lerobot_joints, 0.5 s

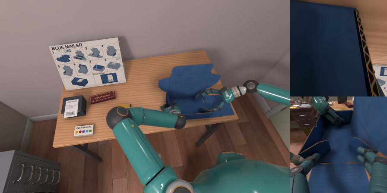R joints 68 65 -61 95 128 -45 19, 508 -100 50, 5 82 -57, 100 -5 0, 94, tips 0 -56 146, 12 55 147, -12 56 147. L joints 101 54 -105 122 21 -73 24, 539 129 27, 75 -1 -67, 2 100 0, 4, tips 0 12 144, 12 -8 143, -12 -8 146. Torso joints 434. Base. Camera 103 294 880, 52 -3 -85, -14 -99 -5
{"right_j1.pos": 67.9, "right_j2.pos": 65.1, "right_j3.pos": -60.5, "right_j4.pos": 94.6, "right_j5.pos": 128.4, "right_j6.pos": -44.6, "right_j7.pos": 19.0, "right_grip.pos": 75, "right_thumb_x.pos": 0.0, "right_thumb_y.pos": -56.1, "right_thumb_z.pos": 145.7, "right_index_x.pos": 11.5, "right_index_y.pos": 54.7, "right_index_z.pos": 147.2, "right_middle_x.pos": -11.5, "right_middle_y.pos": 56.1, "right_middle_z.pos": 147.1, "left_j1.pos": 100.6, "left_j2.pos": 54.1, "left_j3.pos": -105.4, "left_j4.pos": 121.8, "left_j5.pos": 21.4, "left_j6.pos": -72.7, "left_j7.pos": 24.4, "left_grip.pos": 3, "left_thumb_x.pos": 0.0, "left_thumb_y.pos": 12.5, "left_thumb_z.pos": 143.8, "left_index_x.pos": 11.5, "left_index_y.pos": -7.9, "left_index_z.pos": 143.5, "left_middle_x.pos": -11.5, "left_middle_y.pos": -8.4, "left_middle_z.pos": 145.9, "t1.pos": 434.1, "forward.pos": 0.0, "left.pos": 0.0, "turn_left.pos": 0.0}

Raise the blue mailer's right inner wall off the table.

{"right_j1.pos": 65.3, "right_j2.pos": 67.6, "right_j3.pos": -57.8, "right_j4.pos": 93.6, "right_j5.pos": 130.8, "right_j6.pos": -47.8, "right_j7.pos": 15.3, "right_grip.pos": 78, "right_thumb_x.pos": 0.0, "right_thumb_y.pos": -57.9, "right_thumb_z.pos": 145.6, "right_index_x.pos": 11.5, "right_index_y.pos": 55.9, "right_index_z.pos": 146.4, "right_middle_x.pos": -11.5, "right_middle_y.pos": 56.5, "right_middle_z.pos": 147.0, "left_j1.pos": 98.8, "left_j2.pos": 53.4, "left_j3.pos": -106.3, "left_j4.pos": 121.7, "left_j5.pos": 16.6, "left_j6.pos": -74.5, "left_j7.pos": 26.5, "left_grip.pos": 0, "left_thumb_x.pos": 0.0, "left_thumb_y.pos": -8.9, "left_thumb_z.pos": 132.4, "left_index_x.pos": 11.5, "left_index_y.pos": 3.5, "left_index_z.pos": 138.1, "left_middle_x.pos": -11.5, "left_middle_y.pos": 10.8, "left_middle_z.pos": 136.1, "t1.pos": 433.4, "forward.pos": 0.0, "left.pos": -0.1, "turn_left.pos": 0.0}
